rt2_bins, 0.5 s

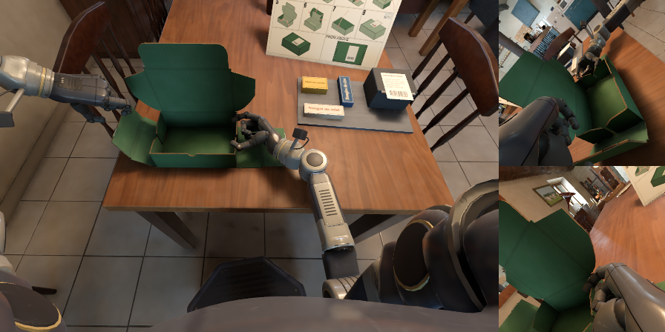R 501 -29 830, 17 98 -10, 98 -17 1, 45, tips 17 4 117, 15 85 120, 6 44 74, -10 40 66, -21 39 60. L 533 256 899, 15 -16 -98, -2 99 -16, 30, tips 15 -14 111, 16 -75 108, 6 -44 68, -10 -41 60, -22 -40 54. Base. Head -9 60. Camera 95 -9 1339, 49 -8 -87, -16 -99 0

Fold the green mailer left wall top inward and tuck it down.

0 128 128 128 128 128 128 117 128 128 128 128 129 128 128 128 128 128 128 128 128 128 128 131 154 130 68 98 148 174 129 124 123 128 128 128 128 128 133 128 129 132 128 129 131 128 128 128 128 128
